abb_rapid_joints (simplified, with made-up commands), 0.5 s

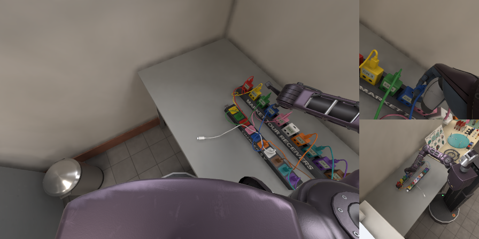R joints 67 75 -97 105 32 -71 118, 450 -429 906, 11 0 -99, 43 -90 5, 1, tips 15 27 91, 16 43 92, 5 38 53, -8 36 47, -19 35 43. Torso joints 733. Base. Head 0 63. Camera 114 -3 1434, 45 0 -89, 0 -100 0
MoveAbsJ [67.4,74.5,-97.3,105.2,32.2,-71.4,117.7], v10, fine, tool0;
g_MoveTo 1.0;
Set_thumb [14.6,27.0,90.7];
Set_index [16.0,42.9,92.4];
Set_middle [5.5,38.2,52.7];
Set_ring [-8.3,35.8,47.1];
Set_little [-18.7,35.4,43.1];
Set_torso [733.2];
Set_base [0.0,0.0,0.0];
Set_head [0.0,63.0];

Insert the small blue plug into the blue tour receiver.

MoveAbsJ [66.9,74.4,-97.4,104.7,31.7,-70.5,117.7], v10, fine, tool0;
g_MoveTo 0.0;
Set_thumb [16.9,44.6,81.2];
Set_index [19.9,26.9,79.0];
Set_middle [5.5,38.2,52.8];
Set_ring [-8.4,36.2,47.5];
Set_little [-18.4,35.4,43.1];
Set_base [0.1,-0.1,0.0];
Set_head [0.1,62.9];
